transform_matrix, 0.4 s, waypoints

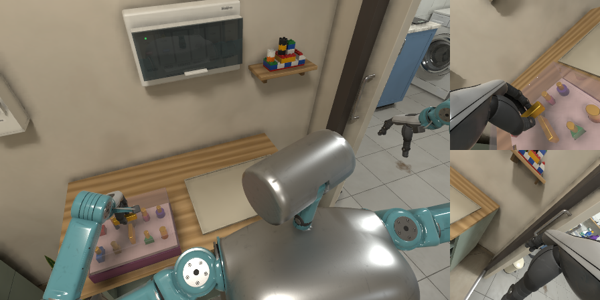R 398 -463 256, 0 0 -100, 100 0 0, 96, tips 15 -12 123, 21 106 124, 4 106 125. L 359 452 157, -1 -2 -100, -99 -15 1, 11, tips 15 -34 124, 24 -60 125, 6 -60 124. Base. Camera -146 208 826, 74 -12 -66, -19 -98 -3
right matrix: 0.000 1.000 0.001 0.398 1.000 0.000 0.000 -0.463 0.000 0.001 -1.000 0.256; gripper: 0.096; thumb: 0.015 -0.012 0.123; index: 0.021 0.106 0.124; middle: 0.004 0.106 0.125
left matrix: 0.153 -0.988 -0.010 0.359 -0.988 -0.153 -0.024 0.452 0.022 0.013 -1.000 0.157; gripper: 0.011; thumb: 0.015 -0.034 0.124; index: 0.024 -0.060 0.125; middle: 0.006 -0.060 0.124
base: 0.000 0.000 0.000

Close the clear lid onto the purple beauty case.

right matrix: 0.000 1.000 0.001 0.398 1.000 0.000 0.000 -0.463 0.000 0.001 -1.000 0.255
left matrix: 0.153 -0.988 0.014 0.357 -0.988 -0.153 -0.003 0.451 0.005 -0.013 -1.000 0.153; gripper: 0.000; thumb: 0.017 -0.050 0.118; index: 0.023 -0.052 0.122; middle: 0.006 -0.053 0.121
